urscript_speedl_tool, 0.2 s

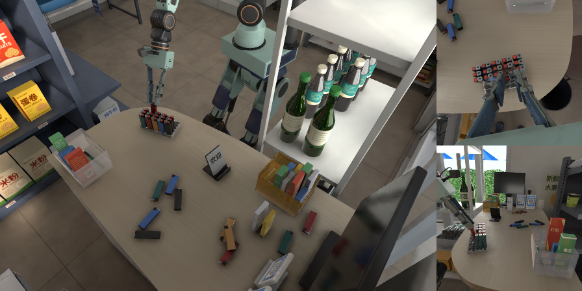R -245 745 841, -19 85 -49, -93 0 37, 20. Base. Camera 866, 0 77 63, 100 0 0

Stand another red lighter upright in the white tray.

speedl(in_tool([0.015, 0.005, 0.033, 0.01, 0.00, -0.02]), a=5)
rq_move(235)
set_base([0.000, 0.000, 0.00])
